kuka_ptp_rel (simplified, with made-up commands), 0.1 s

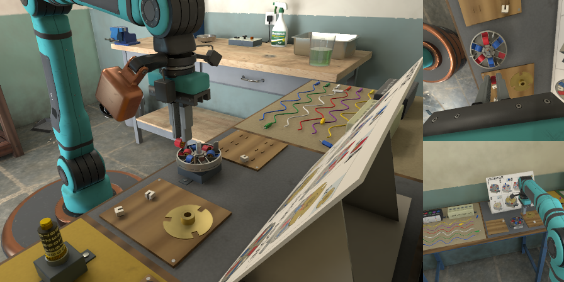R joints 13 2 96 0 82 82, 660 -136 116, 0 0 -100, 100 -8 0, 13. Camera 1003 -559 371, -49 75 -45, 85 53 -3

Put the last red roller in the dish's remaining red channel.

PTP_REL {A1 -0.65, A2 0.40, A3 -0.45, A4 -0.14, A5 0.49, A6 -8.21}
GRIP(9.2)
